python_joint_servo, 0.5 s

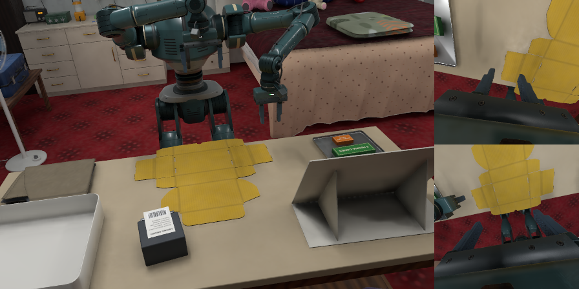R joints 113 7 -87 83 -68 98 -102, 415 38 1182, 0 0 -100, 0 -100 0, 110. L joints 109 50 -122 102 99 -71 47, 462 262 973, 0 0 -100, 0 -100 0, 50. Torso joints 443. Base. Camera 1644 -45 1593, -86 8 -51, 13 99 -8
right.servo_j([1.978, 0.122, -1.526, 1.444, -1.179, 1.710, -1.782])
right.gripper.move(0.110)
left.servo_j([1.898, 0.872, -2.126, 1.775, 1.723, -1.245, 0.819])
left.gripper.move(0.050)
torso.move(0.443)
base.move(0.000, 0.000, 0.000)

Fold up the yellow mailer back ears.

right.servo_j([1.977, 0.123, -1.527, 1.446, -1.179, 1.708, -1.782])
left.servo_j([1.664, 0.612, -2.118, 1.466, 1.706, -1.091, 0.809])
